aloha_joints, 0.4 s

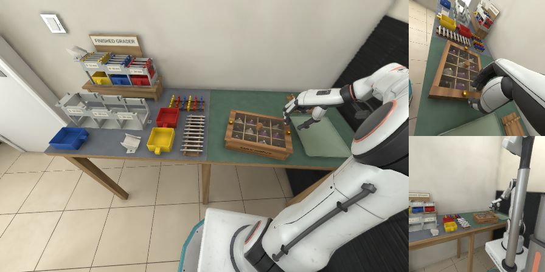R joints 34 14 95 13 94 -136, 549 -158 127, 4 5 -100, 48 88 6, 33, tips 22 39 177, 34 93 178, 9 93 178, -14 57 93, -30 55 84. Torso joints 373. Base. Camera 17 168 614, 63 10 -77, 16 -99 0
[0.602, 0.245, 1.656, 0.228, 1.645, -2.372, 0.24, 0.022, 0.039, 0.177, 0.034, 0.093, 0.178, 0.009, 0.093, 0.178, -0.014, 0.057, 0.093, -0.030, 0.055, 0.084, 0.373, 0.000, 0.000, 0.000]

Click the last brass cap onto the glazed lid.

[0.598, 0.327, 1.567, 0.152, 1.787, -2.526, 0.24, 0.021, 0.040, 0.177, 0.034, 0.094, 0.178, 0.009, 0.093, 0.179, -0.014, 0.057, 0.094, -0.029, 0.055, 0.085, 0.373, 0.000, 0.000, 0.000]
